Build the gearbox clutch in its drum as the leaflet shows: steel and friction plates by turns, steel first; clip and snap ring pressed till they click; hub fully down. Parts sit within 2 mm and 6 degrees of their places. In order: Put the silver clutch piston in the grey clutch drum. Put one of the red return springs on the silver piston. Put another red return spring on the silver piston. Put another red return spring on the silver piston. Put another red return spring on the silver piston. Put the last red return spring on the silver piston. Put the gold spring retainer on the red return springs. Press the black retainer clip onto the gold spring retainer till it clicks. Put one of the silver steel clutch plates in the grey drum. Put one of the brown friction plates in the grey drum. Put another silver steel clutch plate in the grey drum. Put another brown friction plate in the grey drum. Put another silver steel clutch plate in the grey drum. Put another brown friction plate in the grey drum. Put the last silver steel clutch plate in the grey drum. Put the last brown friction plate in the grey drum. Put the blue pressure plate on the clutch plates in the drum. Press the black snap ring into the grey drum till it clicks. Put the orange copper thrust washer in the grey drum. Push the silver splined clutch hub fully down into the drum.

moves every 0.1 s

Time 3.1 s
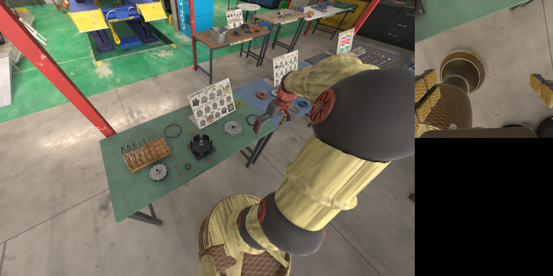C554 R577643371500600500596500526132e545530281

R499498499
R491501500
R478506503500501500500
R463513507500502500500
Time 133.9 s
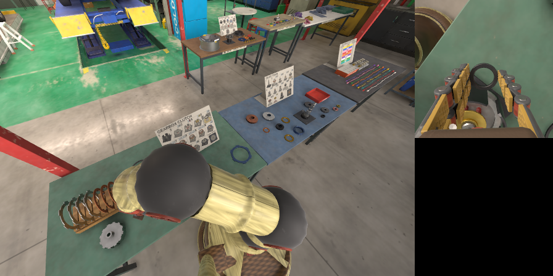C554 R426704283499600499403499525044e485551270

R532475554
R532484554
R531489550
R525498539
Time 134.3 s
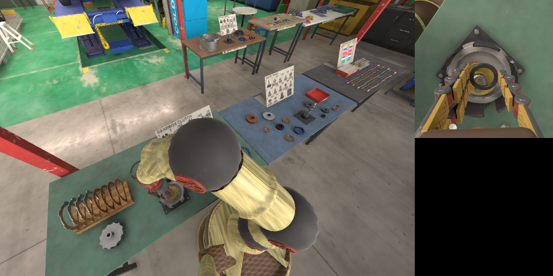C554 R438698304499600499403499525044e497546278

R518505526
R510506512
hold
hold
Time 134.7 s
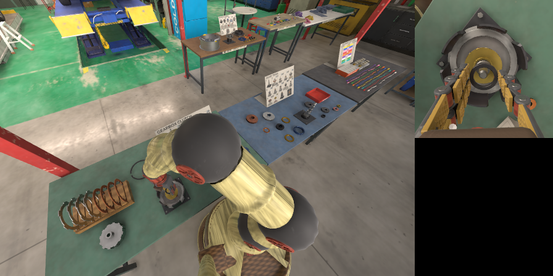C554 R441700309500600500403500525044e497547281

hold
hold
hold
R502499501
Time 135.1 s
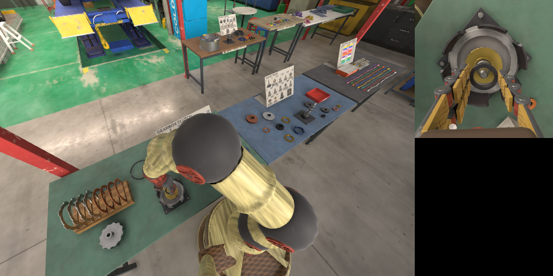C554 R441700309500600500403500525044e497547281

hold
hold
hold
R502502499
R502506499
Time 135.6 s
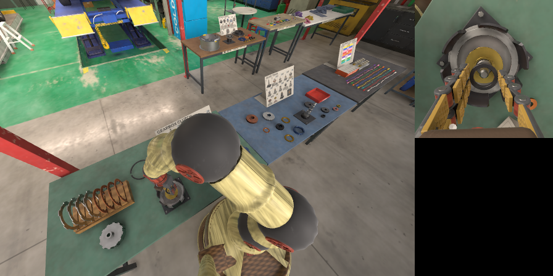C554 R442701309500600500403500525044e497547281

R502512499501500501500
R501515499
R501518499
R501517499
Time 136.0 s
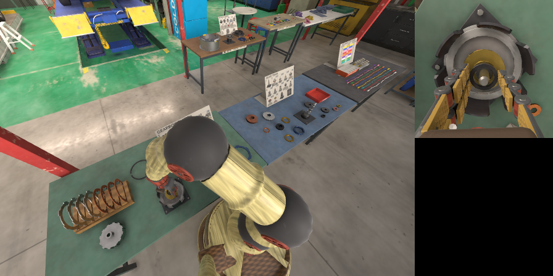C554 R442709309500600500403499525044e493550283

R501514499
R501509499
hold
R502501499
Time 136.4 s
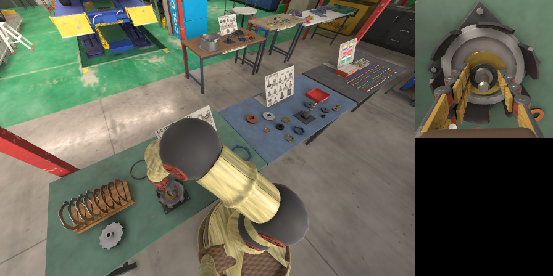C554 R441712309499600501403499525044e490553285

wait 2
R502499499
R502497499
R502496499
hold
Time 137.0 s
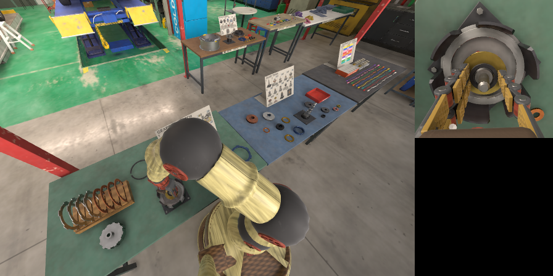C554 R442712309499600501403499525044e491553284

hold
R502496499500500500515
R502496499500500500507
hold
hold
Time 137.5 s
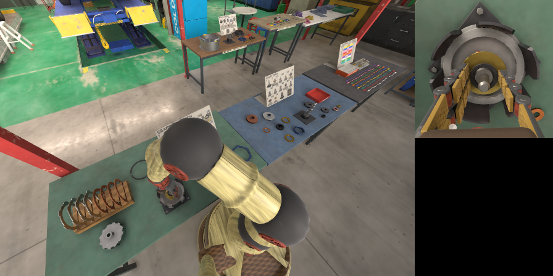C554 R442711309499600501403499525048e491552284

hold
hold
R500493500
R500482500
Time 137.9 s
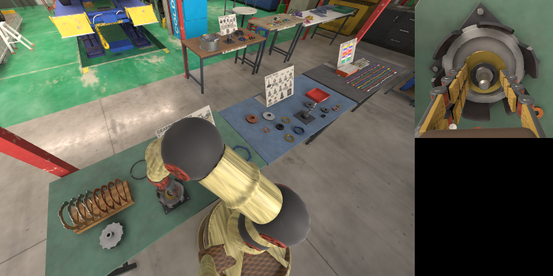C554 R442709309499600501403499525051e491552284

R501471500
R502465499
R502471499
R501486499
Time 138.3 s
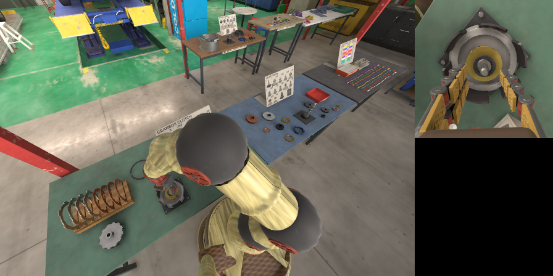C554 R441698309499600501403499525051e499546280

hold
hold
hold
B500501500
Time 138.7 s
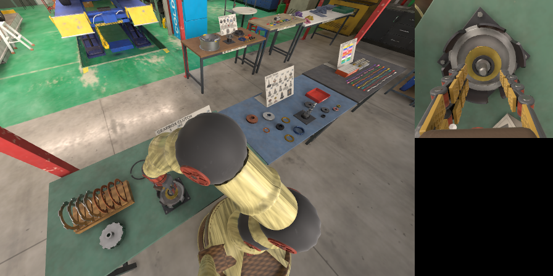C554 R442698309499600501403499525051e499545280

B499504500
B497507500
B496511500
B495515500
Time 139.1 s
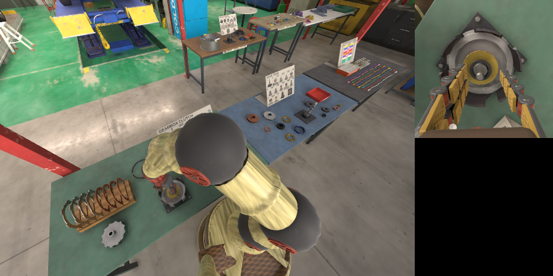C554 R441698309499600501403499525051e499546280

R501498499 B494518500
B492522500
B491525500
B490529500
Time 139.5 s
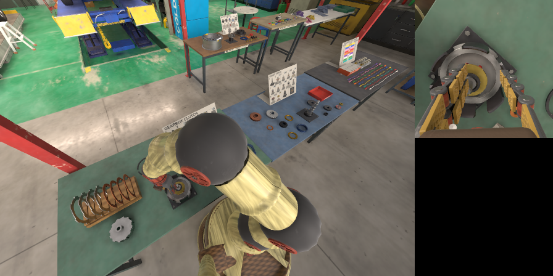C554 R441698309499600501403499525051e500545281

B489532500
B488535500
B487537500
B486540499
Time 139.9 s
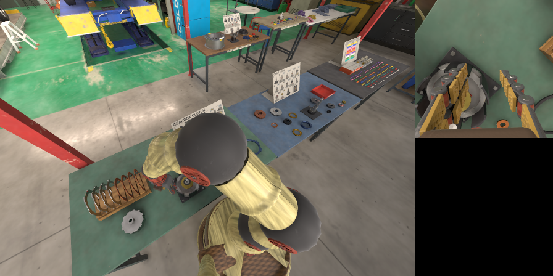C554 R441698309499600501403499525051e501545281

B485542499
B484545500
B484546500
B484548500
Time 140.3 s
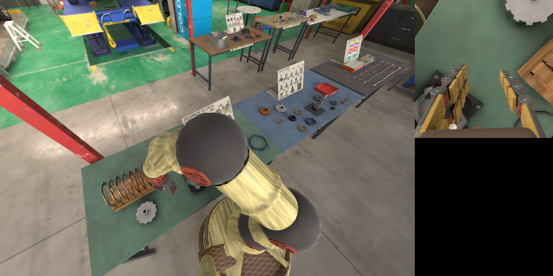C554 R441698309499600501403499525051e501545282

B483549500
B482550500
B482550500
B482551500
